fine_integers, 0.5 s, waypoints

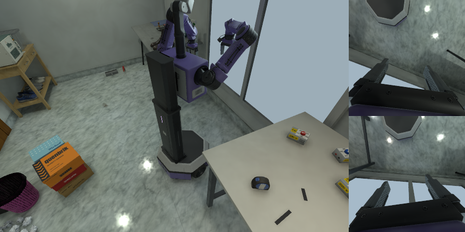R 489 -18 252, 0 0 -100, 0 100 0, 94. L 401 296 176, 0 0 -100, 0 100 0, 94. Base. Camera -583 -838 831, 39 62 -67, 80 -60 -9
48931,-1843,25215,17,31410,-4,9400,40059,29643,17606,28,31402,11,9400,0,0,0

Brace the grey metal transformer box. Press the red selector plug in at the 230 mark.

48963,-1931,25202,9,31404,0,9400,40077,29564,17607,30,31399,19,9400,4424,-566,-2614
